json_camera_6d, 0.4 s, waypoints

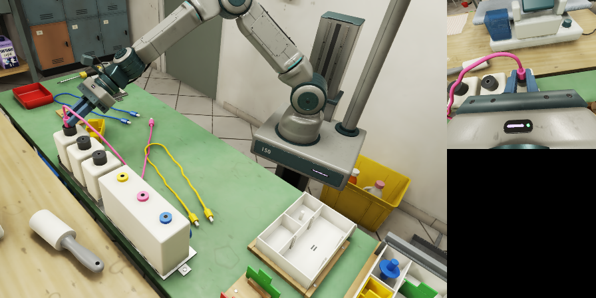R -418 -82 835, -68 72 -15, -67 -51 54, 17. Camera 1502, 9 -78 -62
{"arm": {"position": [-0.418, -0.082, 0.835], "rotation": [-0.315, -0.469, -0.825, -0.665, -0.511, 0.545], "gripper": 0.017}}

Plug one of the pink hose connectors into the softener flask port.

{"arm": {"position": [-0.418, -0.085, 0.833], "rotation": [-0.320, -0.470, -0.823, -0.664, -0.509, 0.548], "gripper": 0.032}}
